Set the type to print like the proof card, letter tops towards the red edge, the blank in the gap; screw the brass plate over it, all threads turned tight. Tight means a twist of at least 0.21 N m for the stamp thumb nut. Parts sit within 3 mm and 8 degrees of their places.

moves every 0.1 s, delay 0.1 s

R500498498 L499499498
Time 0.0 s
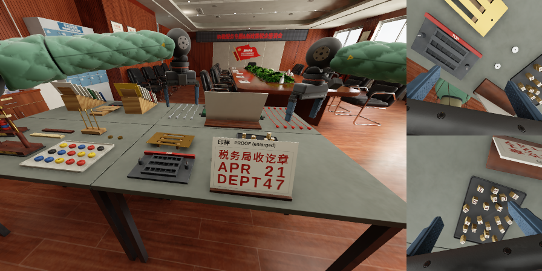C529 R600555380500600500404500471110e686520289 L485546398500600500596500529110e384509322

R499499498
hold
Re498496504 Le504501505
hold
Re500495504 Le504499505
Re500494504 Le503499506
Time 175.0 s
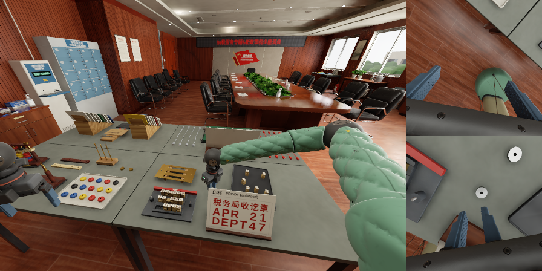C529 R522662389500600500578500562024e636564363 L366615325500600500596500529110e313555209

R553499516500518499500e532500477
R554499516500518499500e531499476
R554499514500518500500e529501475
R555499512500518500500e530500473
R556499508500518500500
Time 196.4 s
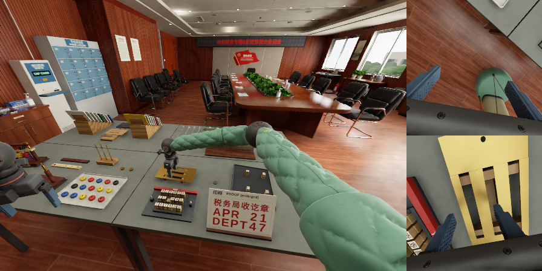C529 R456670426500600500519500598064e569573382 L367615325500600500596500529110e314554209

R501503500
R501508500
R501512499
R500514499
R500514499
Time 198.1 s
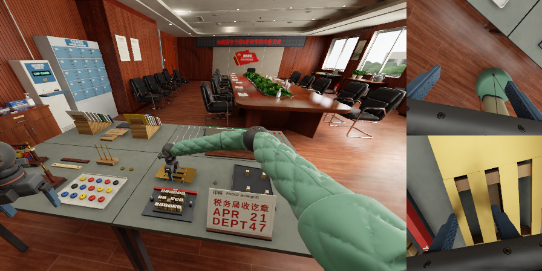C529 R456679426501600500520500598057e567579382 L367615325500600500596500529110e314554209

R501477500
R501470498
R502465489
R502467477
R502476464501499500500e505488501
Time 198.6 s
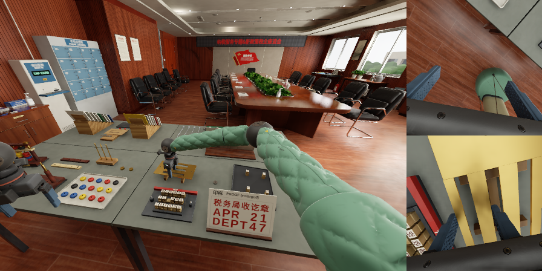C529 R457668423500600499520501598057e570573382 L367615324500600500596500529110e314554208

R502484454501498500500e507493500
R503492449e505497500
R503494448500498500500e503497500
R504497448e501500500
R503497446501498500500e499501500
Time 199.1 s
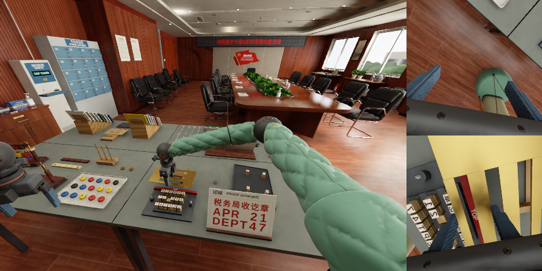C529 R457663399500600499517501599057e577568382 L367614325500600500596500529110e314554209

R503499446501498499500e496503500
R503502449501497499500e494505500
R503508454e491507501 Le500500509
R503513465500499500500e490511500
R502514480e491511500 Le500504506
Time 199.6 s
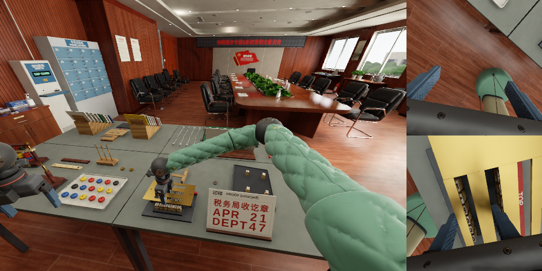C529 R459667374500600500514500599057e578568383 L367615325500600500596500529110e314553209

R501509493e492509500
R501506498e491508500
Re493503500
hold
R502496499502500500500
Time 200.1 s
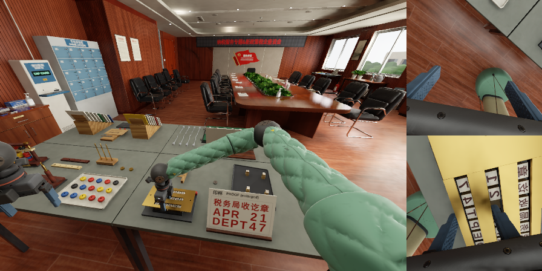C529 R459672370500600499514501599057e577572382 L367615325500600500596500529110e314554209

hold
hold
R501497500501499499500
hold
R501497500
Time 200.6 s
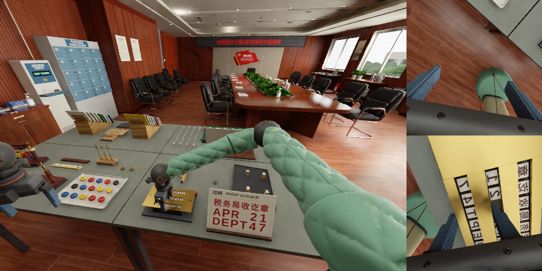C529 R459672370500600500513500599057e577572382 L367615325500600500596500529110e314554209

R501496500502500500500
hold
hold
R502498499
R502500500
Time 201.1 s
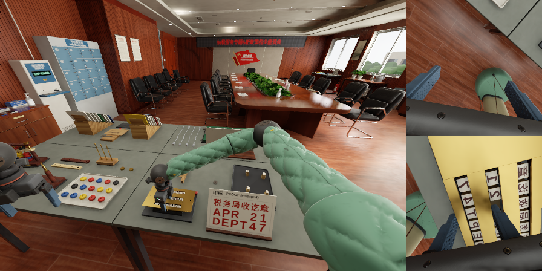C529 R459672370500600500513500599057e577572382 L367615325500600500596500529110e314554209

R502501500
R501500500
R501499499
hold
hold
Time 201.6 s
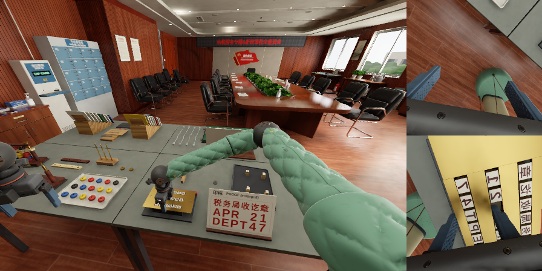C529 R459674370500600500513500599057e577573382 L367615325500600500596500529110e314554209

hold
R501498500
R501500500 L501498499500500501500
R501501500
R501502499500500500510
R502501499500500500508
